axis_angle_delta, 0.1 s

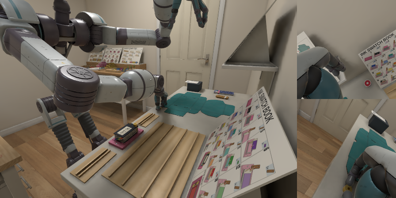R 494 329 -1, 0 1 -100, 0 100 1, 2, tips 24 40 133, 28 72 135, 9 54 82. L 660 240 496, 0 0 -100, -100 0 0, 119, tips 22 14 152, 30 -130 154, 6 -130 154. Base. Camera 906 -455 412, -51 78 -36, 84 54 -2

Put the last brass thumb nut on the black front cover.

right rotation: -0.80 -0.41 0.43 0.1; gripper: 0.0; thumb: 0.1 0.5 -0.1; index: 0.1 -0.5 -0.2; middle: 0.0 0.0 -0.2
left position: 0.0 0.0 0.0
base: 0.0 0.0 0.0
